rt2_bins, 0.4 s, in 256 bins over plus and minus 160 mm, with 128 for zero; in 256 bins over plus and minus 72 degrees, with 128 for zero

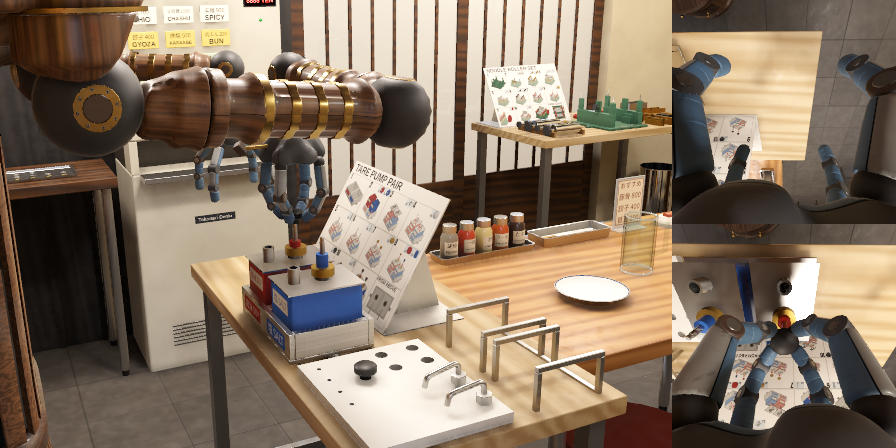R 521 232 209, 0 0 -100, 71 71 0, 34, tips 0 -26 179, 27 0 178, 0 27 179, -26 0 179. L 498 570 194, 1 -1 -100, -70 71 -1, 176, tips 0 98 179, 97 0 179, 0 -98 179, -98 0 179. Base. Camera -26 -1191 639, 39 87 -29, 91 -42 -2

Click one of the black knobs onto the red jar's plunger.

0 128 128 128 128 128 128 191 128 116 130 141 128 131 128 142 131 113 128 131 128 128 128 128 128 128 25 128 128 128 128 128 128 128 128 128 128 128 128 128 128 128
